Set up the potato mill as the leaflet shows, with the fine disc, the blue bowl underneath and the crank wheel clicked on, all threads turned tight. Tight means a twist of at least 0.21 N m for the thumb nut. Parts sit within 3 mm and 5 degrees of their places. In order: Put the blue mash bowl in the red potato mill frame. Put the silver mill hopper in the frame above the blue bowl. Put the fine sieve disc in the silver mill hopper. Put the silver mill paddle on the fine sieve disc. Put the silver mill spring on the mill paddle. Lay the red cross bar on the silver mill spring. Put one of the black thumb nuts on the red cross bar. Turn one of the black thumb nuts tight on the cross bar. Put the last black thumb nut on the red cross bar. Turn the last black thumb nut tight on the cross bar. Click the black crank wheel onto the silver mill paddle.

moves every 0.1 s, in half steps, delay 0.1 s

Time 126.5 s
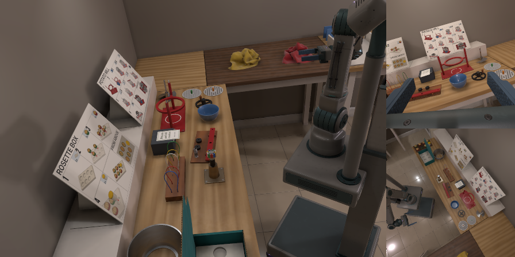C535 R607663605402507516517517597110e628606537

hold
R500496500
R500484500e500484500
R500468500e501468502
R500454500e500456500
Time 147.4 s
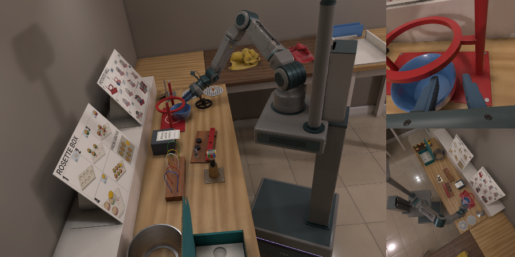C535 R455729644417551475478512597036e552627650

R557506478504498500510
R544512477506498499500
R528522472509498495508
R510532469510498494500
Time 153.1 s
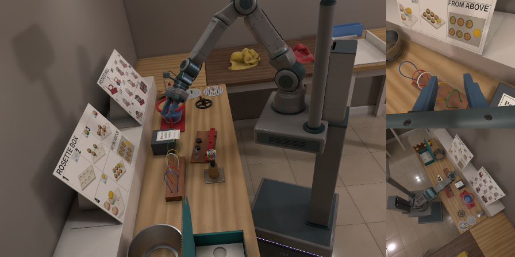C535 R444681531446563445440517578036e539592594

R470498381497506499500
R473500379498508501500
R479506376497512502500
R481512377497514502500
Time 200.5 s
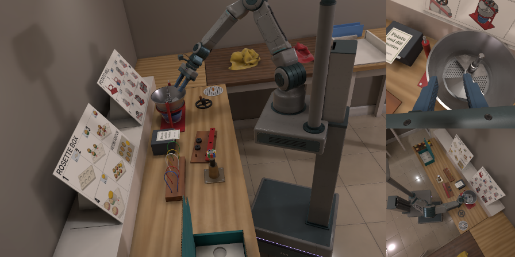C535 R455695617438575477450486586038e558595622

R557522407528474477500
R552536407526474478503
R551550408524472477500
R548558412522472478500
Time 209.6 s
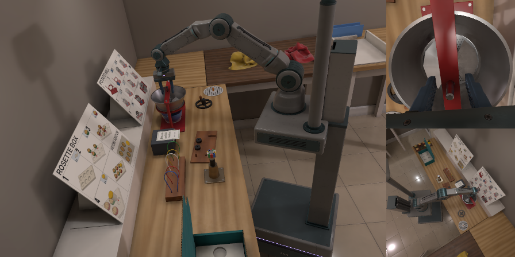C535 R438703627500600501400500500044e517614601

R500476500
R500464500
R502454499
R500454500
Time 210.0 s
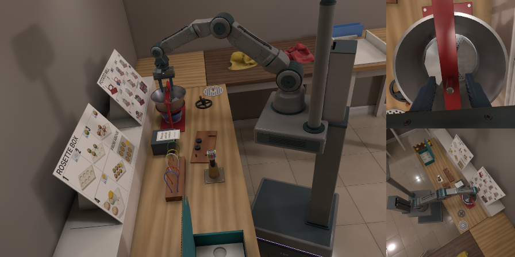C535 R439699627500600501400500500044e518613601

R500464500
R500476500
R500486500
hold
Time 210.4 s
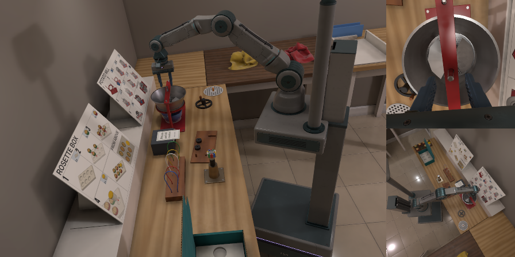C535 R439691627500600501400500500044e519611600

hold
hold
R506498494498494501500e507496508
R510496485498484501500e514488504
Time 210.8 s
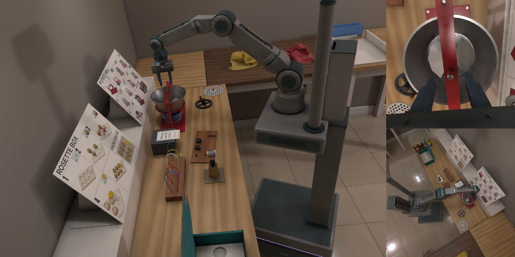C535 R439690626500600501400500500044e519611600

R520494467498470501500e521474497
R529492451500454500500
R540494433499440498500
R545498423499430498500
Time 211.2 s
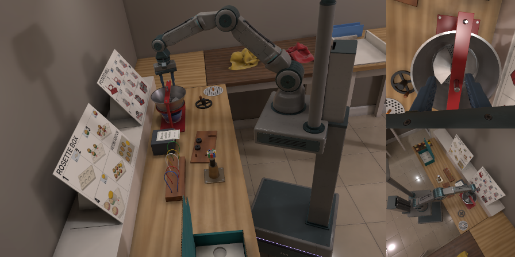C535 R443689619500600500403500475044e524606600

R549508414498424501500
R551516413498422501500
R552530410499424498500
R546542408499426498503
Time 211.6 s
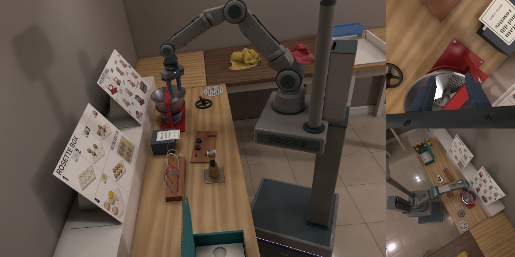C535 R453692601500600500430499428044e532597595

R542554406500426500500
R542562409500426500500
R540570410500428500500
R536578410499432498500
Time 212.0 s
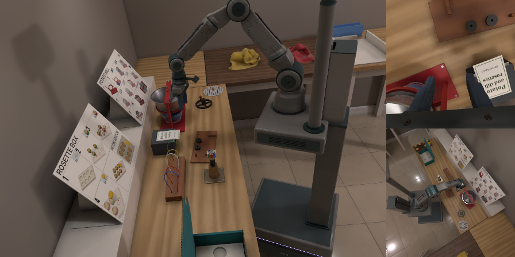C535 R463703583500600500476500403047e534595592

R532582412499432498500
R529584414498430501500e458532492
R524584419498428501500
R523582424498428501500
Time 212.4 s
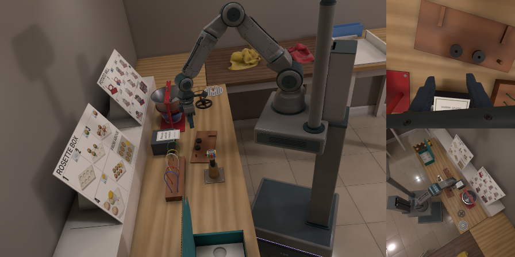C535 R469720565500600500526500403047e527599589

R520572435500434500500
R515558447500442500500
R509538464500458500500
R506524478498474501500
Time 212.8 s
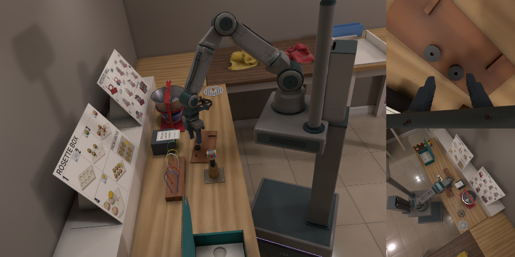C535 R473734552501600500565500424047e518607585

hold
hold
hold
hold
R500504500500504500500
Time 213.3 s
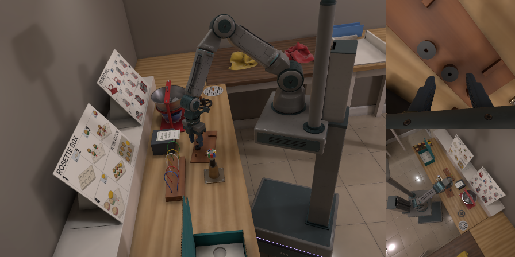C535 R473736550500600499571499430047e516609585

R500508500500510500500
R499516503502516499500
R499522503503520501500
R501528502501518502500
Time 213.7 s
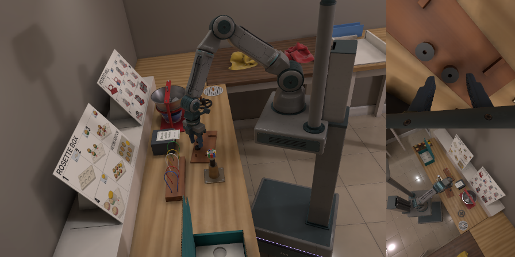C535 R473738550500600500566500425047e515610583

R503526501500512500500
R501520502500506500500
R498512501
R500506500
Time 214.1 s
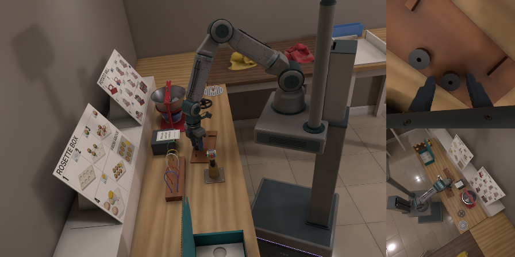C535 R473743551500600500559500419047e513613581

hold
hold
hold
R500500500500500500460
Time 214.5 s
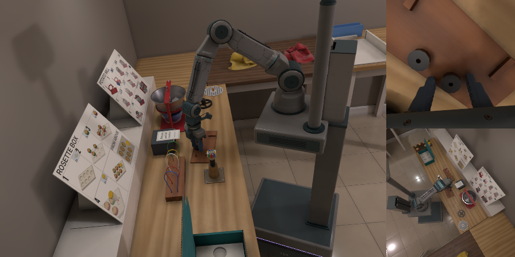C535 R473744551500600500559500419047e513613580

R500500500500500500460
R500500500500500500471
hold
R500496500
R500490500
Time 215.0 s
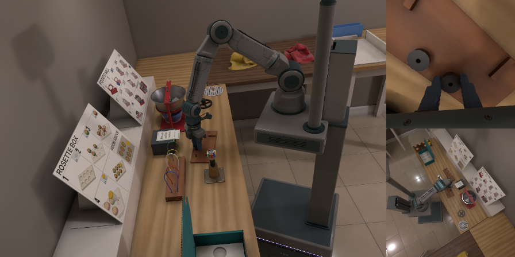C535 R473744551500600500559500419028e513613580

R498476501500498500500
R498458504500492500500
R494438510499482498500
R488420519499470498500
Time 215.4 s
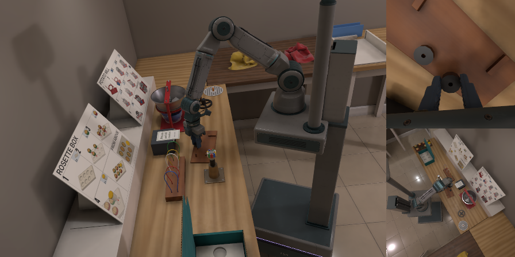C535 R473738551500600500562500422028e515610582

R478408534499458498500
R471404545498448501500
R463406556498442501500e538482566
R458410564500438500500e531492565
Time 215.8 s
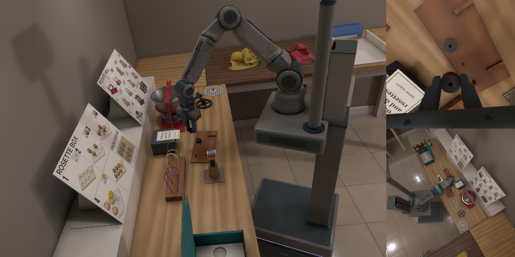C535 R468719558500600500583500445028e523603592

R453418571500438500500
R450424573500436500500
R447432575500434500500
R443438577500434500500
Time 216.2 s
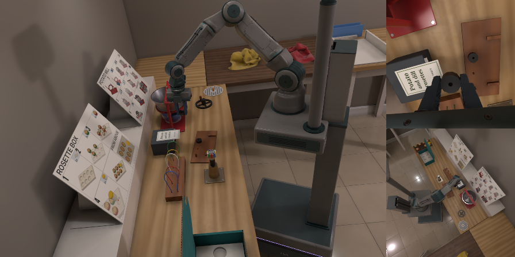C535 R458702572500600499599500487028e529603604

R442450580500434500500
R444460579501434502500
R447472572501436502500
R453482562500444500500
